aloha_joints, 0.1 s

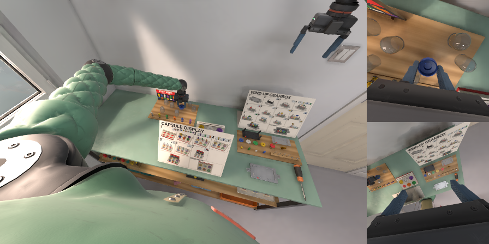R joints 105 44 -93 91 -80 97 -133, 851 -253 594, 0 0 -100, 0 -100 0, 110. L joints 75 44 -106 82 82 -62 51, 837 330 68, 0 0 -100, 17 -99 0, 46. Torso joints 865. Base. Head 22 52. Camera 138 29 837, 56 23 -79, 37 -93 0
[1.312, 0.766, -1.850, 1.424, 1.430, -1.083, 0.888, 0.42, 1.831, 0.767, -1.619, 1.584, -1.389, 1.694, -2.317, 1.00, 0.865, 0.000, 0.000, 0.000, 0.384, 0.906]

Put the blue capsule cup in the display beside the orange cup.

[1.336, 0.778, -1.858, 1.517, 1.406, -1.107, 0.971, 0.33, 1.830, 0.767, -1.620, 1.584, -1.390, 1.693, -2.318, 1.00, 0.867, 0.000, 0.000, 0.000, 0.384, 0.906]
